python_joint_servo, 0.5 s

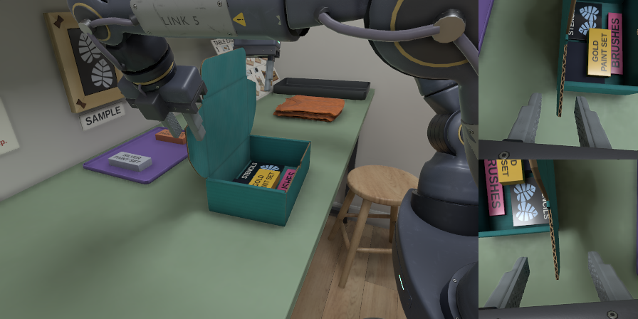R joints -5 28 -7 61 1 90 -87, 536 -227 194, 1 31 -95, 100 -7 -1, 62. L joints -5 35 7 58 7 87 -84, 557 107 193, -3 -51 -86, -100 7 0, 35. Torso joints 365. Base. Camera 318 533 371, 30 -85 -44, -95 -31 -4
right.servo_j([-0.096, 0.488, -0.123, 1.062, 0.019, 1.577, -1.519])
right.gripper.move(0.062)
left.servo_j([-0.085, 0.619, 0.118, 1.004, 0.125, 1.518, -1.462])
left.gripper.move(0.035)
torso.move(0.365)
base.move(0.000, 0.000, 0.000)

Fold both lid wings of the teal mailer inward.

right.servo_j([-0.094, 0.481, -0.122, 1.076, 0.018, 1.564, -1.522])
right.gripper.move(0.022)
left.servo_j([-0.083, 0.618, 0.118, 1.011, 0.125, 1.514, -1.464])
left.gripper.move(0.001)
